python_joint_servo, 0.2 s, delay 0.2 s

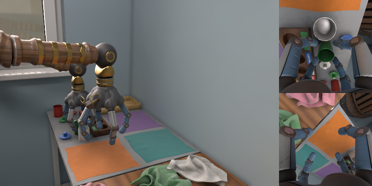R joints -17 12 -1 72 0 -84 -81, 602 -80 939, 0 0 -100, -14 99 0, 110, tips 0 -65 179, 65 0 178, 0 65 178, -64 0 179. L joints 1 5 1 65 0 -70 52, 538 253 830, 0 0 -100, -60 -80 0, 70, tips 0 44 178, 45 0 178, 0 -45 178, -45 0 178. Torso joints 756. Base. Camera 447 -871 1341, 32 90 -30, 95 -33 3
right.servo_j([-0.292, 0.213, -0.011, 1.259, 0.003, -1.466, -1.414])
right.gripper.move(0.110)
right.move_thumb(0.000, -0.065, 0.179)
right.move_index(0.065, 0.000, 0.178)
right.move_middle(0.000, 0.065, 0.178)
right.move_ring(-0.064, 0.000, 0.179)
left.servo_j([0.013, 0.088, 0.012, 1.140, -0.003, -1.229, 0.905])
left.gripper.move(0.070)
left.move_thumb(0.000, 0.044, 0.178)
left.move_index(0.045, 0.000, 0.178)
left.move_middle(0.000, -0.045, 0.178)
left.move_ring(-0.045, 0.000, 0.178)
torso.move(0.756)
base.move(0.000, 0.000, 0.000)

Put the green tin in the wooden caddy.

right.move_thumb(0.000, -0.064, 0.179)
right.move_ring(-0.064, 0.000, 0.178)
left.gripper.move(0.033)
left.move_thumb(0.000, 0.031, 0.178)
left.move_index(0.031, 0.000, 0.179)
left.move_middle(0.000, -0.031, 0.179)
left.move_ring(-0.031, 0.000, 0.178)
